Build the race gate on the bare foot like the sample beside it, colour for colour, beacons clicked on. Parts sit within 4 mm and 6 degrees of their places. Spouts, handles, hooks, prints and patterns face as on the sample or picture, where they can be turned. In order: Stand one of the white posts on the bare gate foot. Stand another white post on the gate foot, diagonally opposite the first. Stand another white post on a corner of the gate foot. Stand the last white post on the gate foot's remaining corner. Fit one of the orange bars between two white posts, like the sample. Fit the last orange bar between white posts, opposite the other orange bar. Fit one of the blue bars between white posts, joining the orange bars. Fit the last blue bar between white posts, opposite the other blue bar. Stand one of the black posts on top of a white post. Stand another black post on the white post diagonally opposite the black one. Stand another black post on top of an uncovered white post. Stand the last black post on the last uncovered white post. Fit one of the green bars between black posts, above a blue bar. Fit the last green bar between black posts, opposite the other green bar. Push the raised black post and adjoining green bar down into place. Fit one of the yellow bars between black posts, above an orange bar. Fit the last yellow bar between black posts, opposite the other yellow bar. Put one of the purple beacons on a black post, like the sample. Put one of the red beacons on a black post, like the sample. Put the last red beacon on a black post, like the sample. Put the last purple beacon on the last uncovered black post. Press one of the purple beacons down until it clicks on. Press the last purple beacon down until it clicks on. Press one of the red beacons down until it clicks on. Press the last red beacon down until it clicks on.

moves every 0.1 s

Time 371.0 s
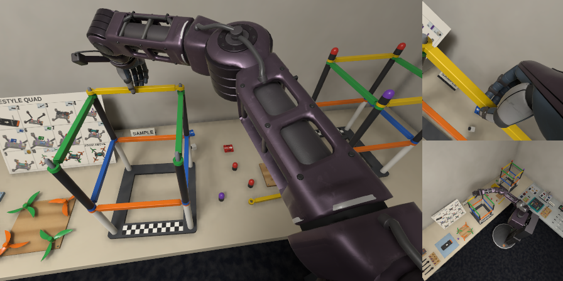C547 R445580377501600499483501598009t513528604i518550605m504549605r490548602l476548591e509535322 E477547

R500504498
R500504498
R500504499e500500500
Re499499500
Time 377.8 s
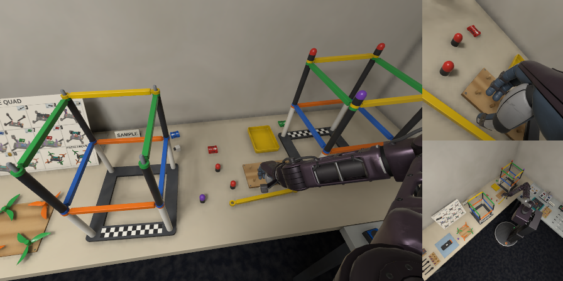C547 R544654344500600500479500598028t512519604i518559606m504560605r489560602l477561592e591562299 E477547

R505531497
R500516499
hold
hold
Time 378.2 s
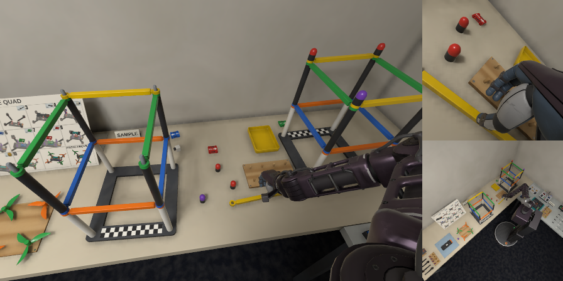C547 R546663344500600500479500598028t512519604i518559606m504560605r489560602l477561592e589567301 E477547

hold
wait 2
R500499501
hold
hold
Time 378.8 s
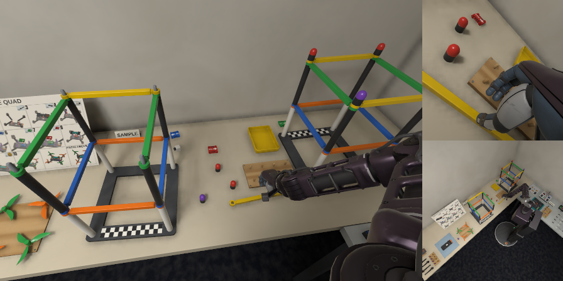C547 R546663344500600500479500598028t512519604i518559606m504560605r489560602l477561592e589567301 E477547

R499499500
hold
hold
R500507499
R501514500501500500500
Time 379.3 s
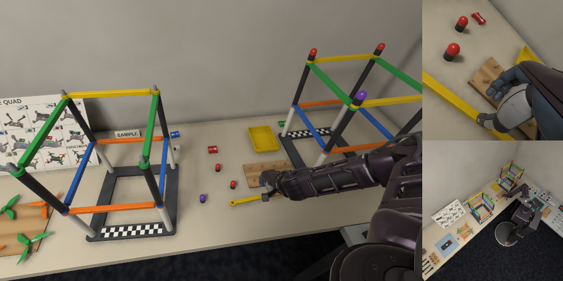C547 R546664344500600500479500598028t512519604i518559606m504560605r489560602l477561592e589567301 E477547

R500519500
R500518500
R499517499
R500515499
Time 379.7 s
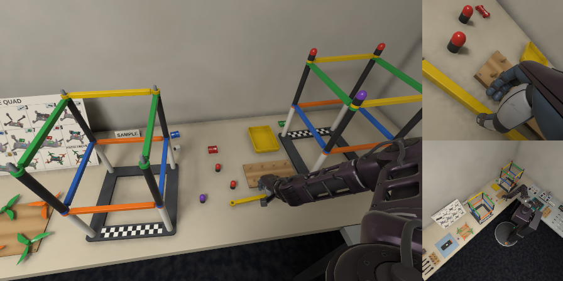C547 R546671344500600500479500598028t512519604i518559606m504560605r489560602l477561592e586572302 E477547

R499513499
R499511500
hold
hold
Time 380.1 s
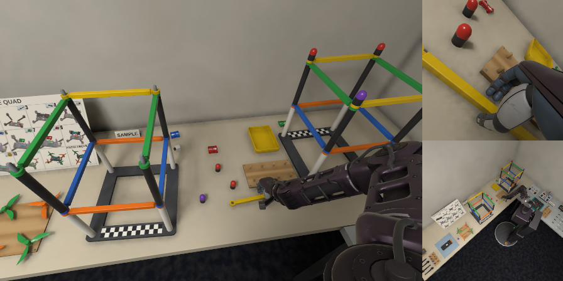C547 R546675344500600500479500598028t512519604i518559606m504560605r489560602l477561592e584576303 E477547

R500500499
hold
hold
Rt500506500i500494500m500495500r500495500l500495500
R500499499
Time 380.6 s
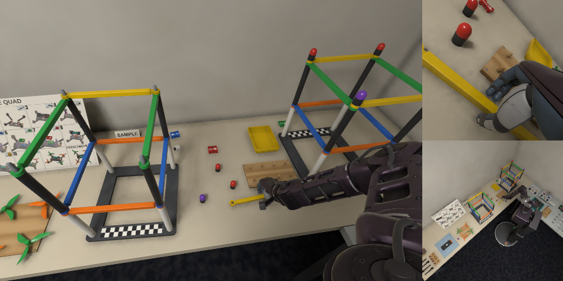C547 R547675344500600500479500598028t512519604i518559606m504560605r489560602l477561592e584576303 E477547

Ri500494500m500495500r500495500l500495500
Rt500504500i500494500m500494500r500495500l500495500
Rt500504500i500494500m500495500r500495500l500495500
Rt500504500i500494500m500494500r500495500l501495500
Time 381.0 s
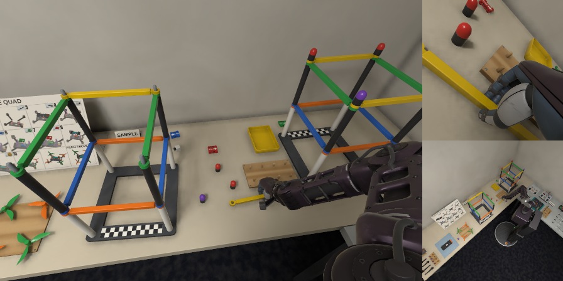C547 R547675344500600500479499598013t513526605i518551606m504552606r489552602l476553592e584576303 E477547

Rt500499500i500498500m500494500r500495500l501495500
Ri500499499m500496499r500495500l500495500
Rt501507498i500495498m500499499r500493500l500494500
Rt501515496i499493498r500495500
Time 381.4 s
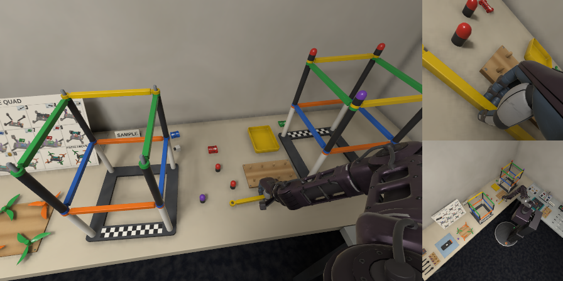C547 R547675344500600500479499598012t513524605i518548605m504548606r489547603l477547592e584575303 E477547

Rt502519494i499491497m500499499r500498499
Rm500497498r501497499
R499495500t501516495r501496498
R499488500r501496498e503490501
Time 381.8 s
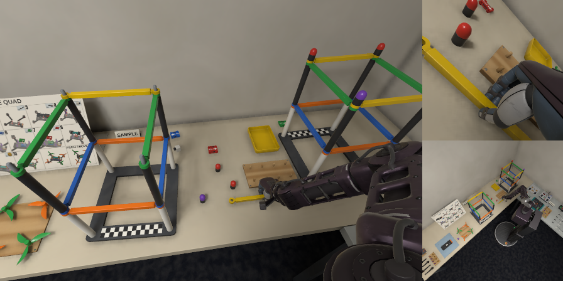C547 R547675344500600500479500598009t514527604i517549606m503548605r489546603l477545592e584575303 E477547

R498478499t500515495i500490496
R496471499m500498499r500498499
R494463498
R490455497
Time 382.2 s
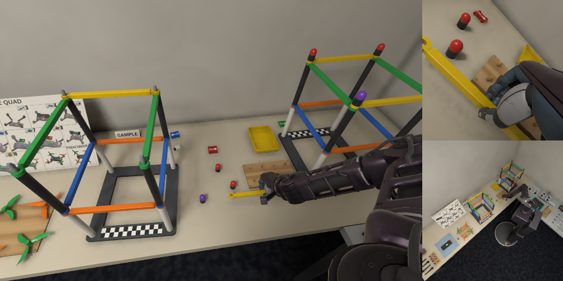C547 R546665344500600501479499598009t514526605i518548606m503548605r489546602l477545592e588568301 E477547

R485448496500501500500
R481446496
R479444496500502500500
R478445495
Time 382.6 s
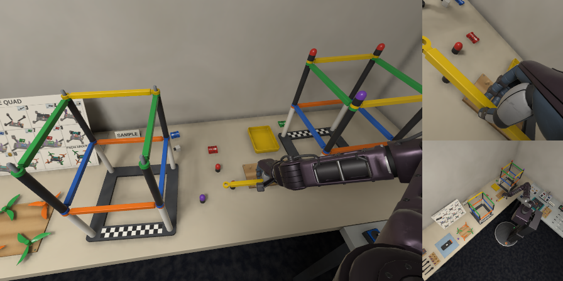C547 R539644343500600501481499598009t514526605i518548606m503548605r489546603l477545592e594560297 E477547

R476445495500502500500t499515495
R475446495500502500500e500487502
R475446495499502500500e496486506
R473446494499502500500
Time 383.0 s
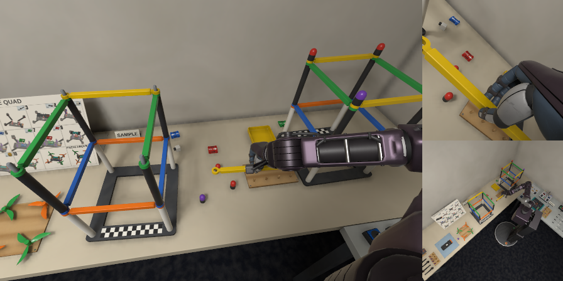C547 R530622341500600501484499599009t513526605i518548606m503548605r489546603l477545592e594554297 E477547

R472447493
R471448493500502500500
R470449493
R468450491e475470521
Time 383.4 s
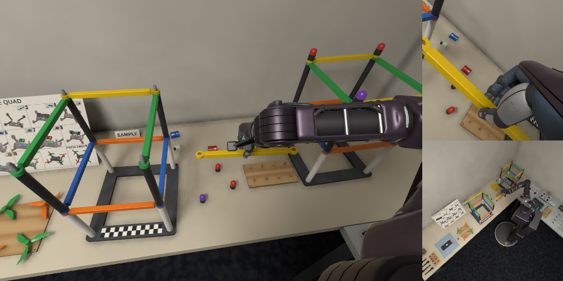C547 R519601338500600500486500599009t513526605i518548606m503548605r489546603l477545592e589548303 E477547

R466451490500501500500e470454520
R465452488e466443515
R462455486t498515495m500498500r501497499e462440510
R459459484e457439504
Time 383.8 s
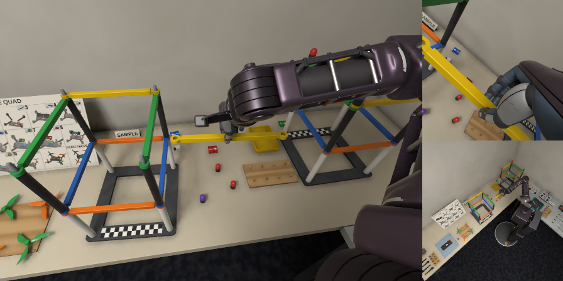C547 R506582334500600500487500599009t513526604i518548606m503548605r489546603l477545592e576528310 E477547

R456464482e452441499
R452469481500499500500e447441491
R449473480e443444485
R447477481e442456485
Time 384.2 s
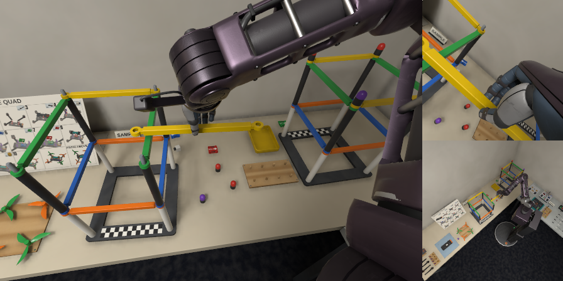C547 R487570327500600500486500599009t513526604i518548605m503548605r490547603l477545592e555504307 E477547

R446481481e441465483
R445485483500500500500e442475485
R444489484e442485487
R442491484500501500500
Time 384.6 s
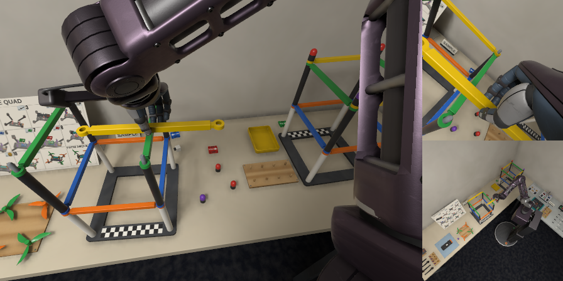C547 R469564322500600500487500599009t513526604i518548605m503548605r490547603l477545592e532494302 E477547

R442494484
R442496484500502501500
R443501485
R447507486500501500500e450520498
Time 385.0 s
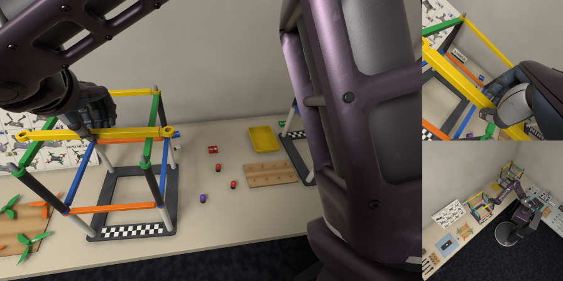C547 R446562316500600500489500599009t513526604i518548605m503548605r490547603l477545592e510495298 E477547

R457513489500501500500e460527506
R473517493e473528511
R488515497e487520510
R497508498
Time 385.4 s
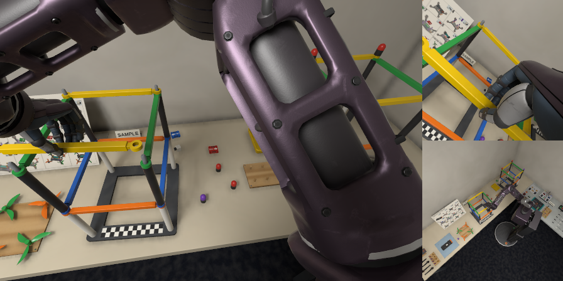C547 R432568313501600500490500600009t513526604i518548605m503548605r490547603l477545592e499505301 E477547

Rr500495498
hold
hold
hold
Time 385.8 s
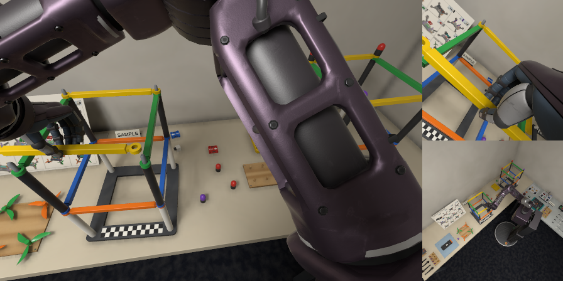C547 R431568313500600500490500599009t513526604i518548605m503548605r489546603l477545592e498505302 E477547

hold
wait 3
R500500499i499494498l500502500
hold
Rr501495498
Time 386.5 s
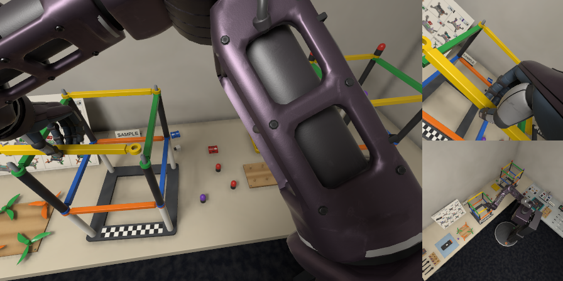C547 R431568313500600500490500599009t513527604i518549606m503548605r489546603l477546592e498505302 E477547

Ri500493498l501500499
hold
Rt498514496i500494498r501496498
hold
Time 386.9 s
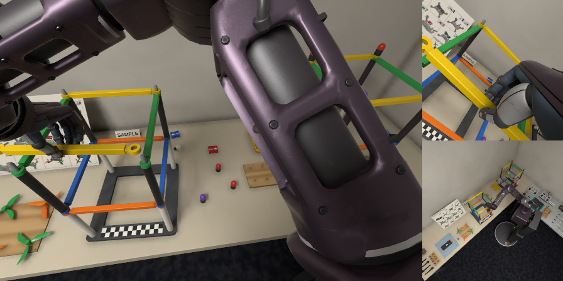C547 R431569313500600500490500599009t513527604i518549606m503548605r489546603l478546591e498505302 E477547

hold
hold
R501506500500496501500e503506508
R501512501500493502500e506513515
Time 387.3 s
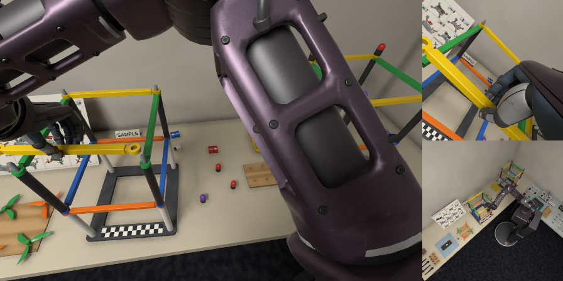C547 R431569313500600500489500599009t513527605i518549606m503548605r489546603l478546591e498506303 E477547

R501517502500493502500
R501515502500495501500
R500510500
hold
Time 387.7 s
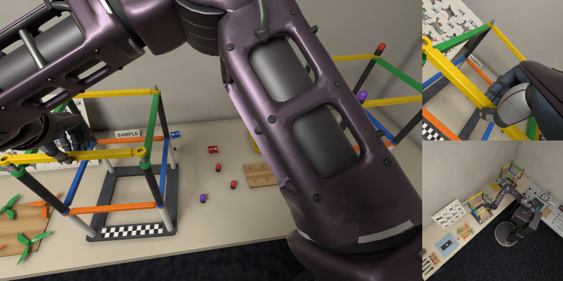C547 R432575314498600500481500598009t513527605i518549606m503548605r489546603l478546591e500510307 E477547

hold
hold
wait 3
R499500499500500501500
hold
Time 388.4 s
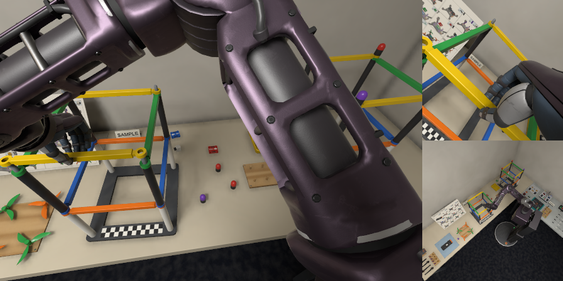C547 R431575314498600500481500598009t513527605i518549606m503548605r489546603l478546591e500510307 E477547

R500501499
hold
R500501499
R500501499
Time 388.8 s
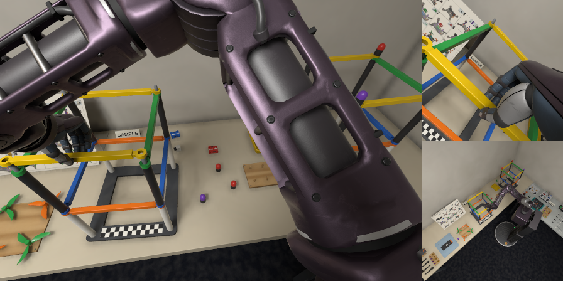C547 R431576314497600500481500598009t513527605i518549606m503548605r489546603l478546591e500511307 E477547

R500502499
R500502498
R500503498
R500504499
